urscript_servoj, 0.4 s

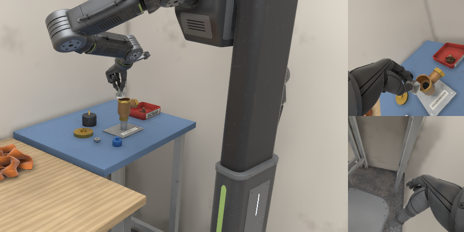R joints -19 10 -4 30 -32 29 59, 106 -242 635, -7 36 -93, 98 -15 -13, 81, tips 13 -10 103, 18 89 104, 3 90 105, -11 90 102, -24 88 86. L joints 54 47 -95 122 12 -71 97, 425 106 1006, 3 -13 -99, -100 -4 -2, 4, tips 12 -31 104, 20 -46 105, 6 -48 106, -9 -36 47, -19 -35 43. Torso joints 931. Base. Camera -701 929 1402, 67 -66 -34, -69 -72 6
servoj([-0.3363, 0.1774, -0.0620, 0.5160, -0.5524, 0.5068, 1.0277]) # right
rq_move(0) # right
set_thumb([0.013, -0.010, 0.103]) # right
set_index([0.018, 0.089, 0.104]) # right
set_middle([0.003, 0.090, 0.105]) # right
set_ring([-0.011, 0.090, 0.102]) # right
set_little([-0.024, 0.088, 0.086]) # right
servoj([0.9489, 0.8141, -1.6630, 2.1377, 0.2138, -1.2334, 1.6888]) # left
rq_move(243) # left
set_thumb([0.012, -0.031, 0.104]) # left
set_index([0.020, -0.046, 0.105]) # left
set_middle([0.006, -0.048, 0.106]) # left
set_ring([-0.009, -0.036, 0.047]) # left
set_little([-0.019, -0.035, 0.043]) # left
set_torso([0.931])
set_base([0.000, 0.000, 0.0000])

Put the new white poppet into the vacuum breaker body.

servoj([-0.3386, 0.1782, -0.0632, 0.5199, -0.5527, 0.5059, 1.0301]) # right
servoj([0.9428, 0.7173, -1.6604, 2.0638, 0.2156, -1.2441, 1.6890]) # left
rq_move(255) # left
set_thumb([0.012, -0.039, 0.101]) # left
set_index([0.019, -0.043, 0.104]) # left
set_middle([0.005, -0.043, 0.103]) # left
set_little([-0.018, -0.035, 0.043]) # left
